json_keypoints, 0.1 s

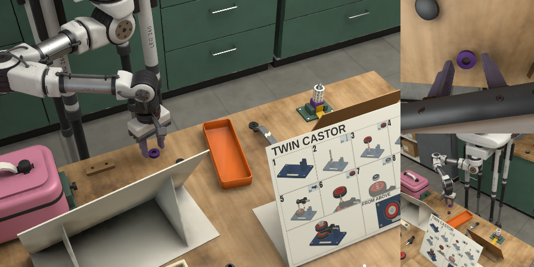R 568 -53 27, 0 1 -100, 19 -98 -1, 44. Base. Camera 1541 -425 1055, -64 34 -69, 50 86 -3
{"arm": {"points": [567.7, -54.4, 147.4, 561.5, -21.8, 27.7, 573.5, -85.1, 27.2]}, "base": [0.0, 0.0, 0.000]}

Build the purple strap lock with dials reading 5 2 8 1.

{"arm": {"points": [565.3, -52.6, 136.9, 559.4, -20.5, 17.0, 571.4, -83.8, 16.8]}, "base": [-0.1, -0.1, 0.000]}
